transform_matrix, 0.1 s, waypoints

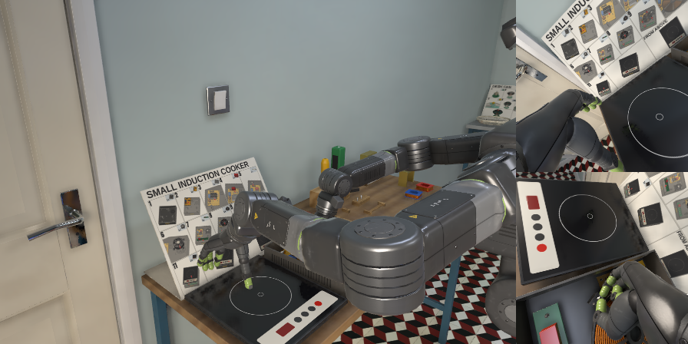R 412 173 49, -37 -11 -92, 65 68 -34, 0, tips 17 35 106, 19 54 107, 6 44 67, -10 42 61, -21 40 55. L 453 471 134, 0 0 -100, -100 -1 0, 96, tips 15 12 123, 21 -106 124, 4 -106 125, -13 -107 122, -28 -104 102. Base. Camera -135 940 627, 69 -65 -32, -69 -72 -2
right matrix: -0.665 0.648 -0.371 0.412 0.725 0.680 -0.111 0.173 0.180 -0.343 -0.922 0.049; gripper: 0.000; thumb: 0.017 0.035 0.106; index: 0.019 0.054 0.107; middle: 0.006 0.044 0.067; ring: -0.010 0.042 0.061; little: -0.021 0.040 0.055
left matrix: 0.008 -1.000 0.004 0.453 -1.000 -0.008 0.000 0.471 0.000 -0.004 -1.000 0.134; gripper: 0.096; thumb: 0.015 0.012 0.123; index: 0.021 -0.106 0.124; middle: 0.004 -0.106 0.125; ring: -0.013 -0.107 0.122; little: -0.028 -0.104 0.102
base: 0.000 0.000 0.000

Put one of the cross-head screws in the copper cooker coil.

right matrix: -0.664 0.650 -0.370 0.412 0.726 0.679 -0.109 0.173 0.181 -0.341 -0.923 0.051; thumb: 0.017 0.038 0.105; index: 0.020 0.051 0.105; middle: 0.006 0.044 0.068
left matrix: 0.000 -1.000 -0.001 0.453 -1.000 0.000 0.000 0.470 0.000 0.001 -1.000 0.134
